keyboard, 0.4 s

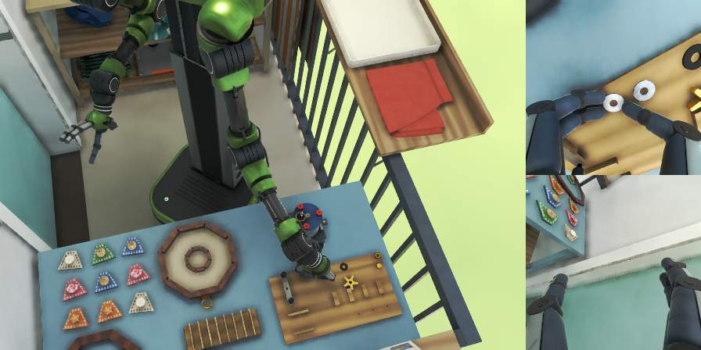R -557 1448 814, -44 15 -89, -30 -95 -1, 126, tips 0 -75 146, 12 74 147, -12 74 147. L 225 1666 458, 5 100 -3, 94 -6 -35, 20, tips 0 19 130, 12 -18 131, -12 -18 131. Base. Camera 1674, 3 89 45, 100 -3 0

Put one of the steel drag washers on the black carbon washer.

L> x20 thumb 0 -6 0 index 0 1 0 middle 0 2 0
